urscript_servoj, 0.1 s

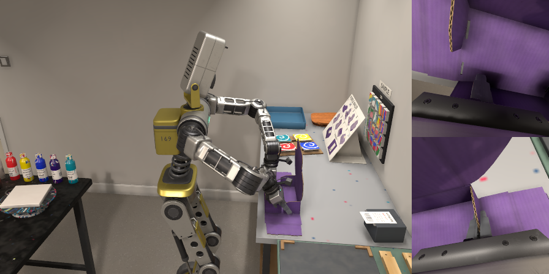R joints 75 44 -111 115 27 -67 97, 456 -168 19, 57 -3 -82, -6 -100 0, 2. L joints 82 15 -107 95 80 -72 79, 392 13 25, 0 0 -100, -6 -100 0, 0. Torso joints 442. Base. Camera 219 -1530 961, -7 91 -40, 100 7 -3
servoj([1.3123, 0.7625, -1.9453, 2.0079, 0.4750, -1.1643, 1.6949]) # right
rq_move(250) # right
servoj([1.4317, 0.2561, -1.8757, 1.6497, 1.4034, -1.2494, 1.3849]) # left
rq_move(255) # left
set_torso([0.442])
set_base([0.000, 0.000, 0.0000])

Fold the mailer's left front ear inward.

servoj([1.2903, 0.7578, -1.9577, 1.9944, 0.4403, -1.1529, 1.7101]) # right
rq_move(255) # right
servoj([1.4346, 0.3136, -1.8646, 1.5986, 1.4265, -1.2460, 1.2726]) # left
set_base([0.000, 0.000, -0.0003])
